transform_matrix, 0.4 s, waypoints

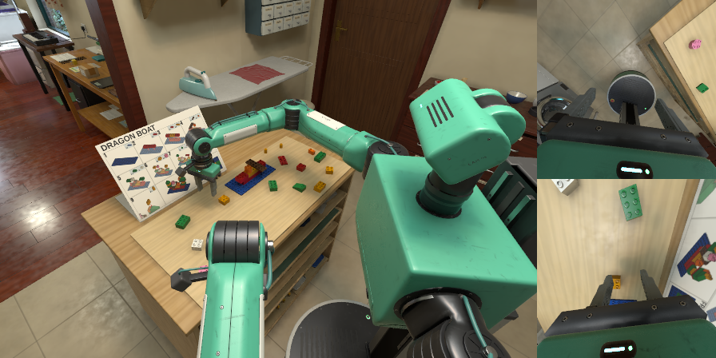R 634 -320 90, 0 0 -100, 94 -35 0, 50. L 412 176 253, 0 0 -100, 10 -99 0, 110. Base. Camera 354 414 792, 6 -76 -65, -99 -10 3
right matrix: 0.346 0.938 -0.004 0.634 0.938 -0.346 -0.004 -0.320 -0.005 -0.003 -1.000 0.090; gripper: 0.050
left matrix: 0.995 0.101 -0.002 0.412 0.101 -0.995 0.001 0.176 -0.002 -0.001 -1.000 0.253; gripper: 0.110
base: 0.000 0.000 0.000

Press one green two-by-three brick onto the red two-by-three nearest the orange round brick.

right matrix: 0.235 0.972 -0.003 0.697 0.972 -0.235 0.000 -0.231 0.000 -0.003 -1.000 0.064
left matrix: 0.995 0.101 -0.002 0.412 0.101 -0.995 0.000 0.177 -0.002 0.000 -1.000 0.252
